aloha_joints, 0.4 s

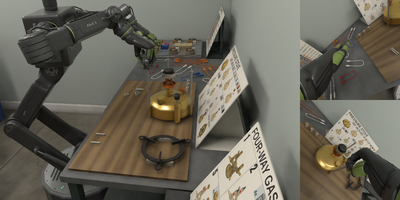R joints 112 74 -99 121 69 -75 49, 466 -327 247, 4 -10 -99, 100 -2 4, 0, tips 14 41 123, 23 54 125, 6 54 124, -10 43 56, -22 42 51. L joints 79 49 -71 126 59 -87 62, 440 140 185, -4 1 -100, -98 20 4, 30, tips 55 -104 74, 27 -144 97, 5 -153 102, -18 -145 97, -40 -123 85. Torso joints 380. Base. Camera 492 -1297 601, -2 89 -46, 100 -1 -5
[1.379, 0.858, -1.247, 2.205, 1.036, -1.511, 1.085, 0.31, 0.055, -0.104, 0.074, 0.027, -0.144, 0.097, 0.005, -0.153, 0.102, -0.018, -0.145, 0.097, -0.040, -0.123, 0.085, 1.961, 1.289, -1.726, 2.107, 1.196, -1.310, 0.856, 0.00, 0.014, 0.041, 0.123, 0.023, 0.054, 0.125, 0.006, 0.054, 0.124, -0.010, 0.043, 0.056, -0.022, 0.042, 0.051, 0.380, 0.000, 0.000, 0.000]

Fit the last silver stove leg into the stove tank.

[1.379, 0.858, -1.247, 2.205, 1.036, -1.511, 1.085, 0.31, 0.055, -0.104, 0.074, 0.027, -0.143, 0.097, 0.004, -0.152, 0.103, -0.018, -0.145, 0.097, -0.040, -0.123, 0.085, 1.939, 1.314, -1.730, 2.105, 1.193, -1.273, 0.848, 0.00, 0.015, 0.046, 0.122, 0.023, 0.050, 0.124, 0.006, 0.051, 0.123, -0.011, 0.042, 0.056, -0.022, 0.042, 0.051, 0.380, 0.000, 0.000, 0.000]
